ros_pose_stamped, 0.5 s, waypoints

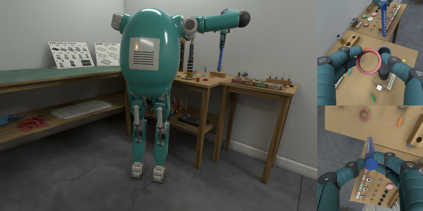R 327 -498 1060, -1 0 -100, 98 -18 -1, 12, tips 0 -16 144, 12 11 145, -12 15 146. L 379 -229 1111, 7 -84 -54, -98 4 -19, 34, tips 0 26 145, 12 -21 145, -12 -29 147. Base. Camera -1294 -278 1074, 93 16 -32, 18 -98 3
right_pose: {position: {x: 0.3269, y: -0.4977, z: 1.0601}, orientation: {x: -0.768, y: -0.641, z: 0.003, w: 0.001}}
right_gripper: {position: 0.0116}
right_thumb: {thumb_x: 0.0000, thumb_y: -0.0156, thumb_z: 0.1443}
right_index: {index_x: 0.0115, index_y: 0.0113, index_z: 0.1455}
right_middle: {middle_x: -0.0115, middle_y: 0.0149, middle_z: 0.1459}
left_pose: {position: {x: 0.3791, y: -0.2289, z: 1.1109}, orientation: {x: 0.573, y: -0.666, z: 0.386, w: 0.280}}
left_gripper: {position: 0.0338}
left_thumb: {thumb_x: 0.0000, thumb_y: 0.0261, thumb_z: 0.1451}
left_index: {index_x: 0.0115, index_y: -0.0211, index_z: 0.1453}
left_middle: {middle_x: -0.0115, middle_y: -0.0285, middle_z: 0.1468}
base: {forward: 0.0000, left: 0.0000, turn_left: 0.000}

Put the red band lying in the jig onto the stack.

right_pose: {position: {x: 0.3271, y: -0.4975, z: 1.0605}, orientation: {x: -0.768, y: -0.641, z: 0.002, w: 0.001}}
right_gripper: {position: 0.0000}
right_thumb: {thumb_x: 0.0000, thumb_y: 0.0173, thumb_z: 0.1244}
right_index: {index_x: 0.0115, index_y: -0.0110, index_z: 0.1344}
right_middle: {middle_x: -0.0115, middle_y: -0.0153, middle_z: 0.1298}
left_pose: {position: {x: 0.3518, y: -0.2630, z: 1.0971}, orientation: {x: 0.577, y: -0.664, z: 0.387, w: 0.278}}
left_gripper: {position: 0.0194}
left_thumb: {thumb_x: 0.0000, thumb_y: 0.0209, thumb_z: 0.1439}
left_index: {index_x: 0.0115, index_y: -0.0214, index_z: 0.1454}
left_middle: {middle_x: -0.0115, middle_y: -0.0203, middle_z: 0.1452}
